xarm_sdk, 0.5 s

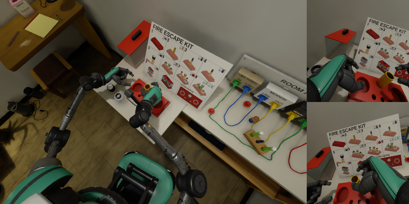R 617 96 144, 42 63 -65, 83 -55 0, 23, tips 15 21 124, 15 73 125, 7 43 74, -10 40 66, -22 39 60. L 633 227 99, 18 -77 -61, -97 -23 -1, 28, tips 15 -17 124, 15 -77 126, 6 -44 74, -10 -40 66, -21 -39 59. Base. Camera 401 -132 754, 24 26 -94, 44 -89 -13
right.set_servo_cartesian([616.8, 96.4, 144.1, -179.6, -49.4, 56.1])
right.set_gripper_position(199)
right.move_thumb(14.7, 20.6, 124.1)
right.move_index(15.3, 73.0, 125.5)
right.move_middle(6.6, 43.1, 73.7)
right.move_ring(-9.8, 40.2, 66.0)
right.move_little(-21.6, 39.0, 59.7)
left.set_servo_cartesian([632.9, 227.4, 98.6, -179.2, -52.1, -77.5])
left.set_gripper_position(246)
left.move_thumb(14.8, -17.3, 124.4)
left.move_index(14.8, -76.5, 125.6)
left.move_middle(6.3, -43.5, 73.8)
left.move_ring(-9.6, -39.9, 65.5)
left.move_little(-21.5, -39.4, 59.4)
base.move(0.0, 0.0, 0.0)

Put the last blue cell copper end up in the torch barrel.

right.set_servo_cartesian([617.6, 5.2, 151.3, -179.3, -48.6, 39.4])
right.set_gripper_position(221)
right.move_thumb(14.7, 18.9, 124.1)
right.move_index(14.5, 74.6, 125.5)
right.move_middle(6.6, 43.3, 73.3)
right.move_ring(-9.8, 40.1, 66.2)
right.move_little(-21.6, 39.4, 59.5)
left.set_servo_cartesian([632.9, 226.8, 98.8, -179.1, -52.0, -77.5])
left.set_gripper_position(242)
left.move_thumb(14.9, -16.6, 124.4)
left.move_index(14.7, -76.6, 125.6)
left.move_middle(6.3, -43.7, 73.7)
left.move_ring(-9.6, -39.9, 65.0)
left.move_little(-21.3, -39.4, 59.5)
base.move(0.0, -0.1, 0.0)
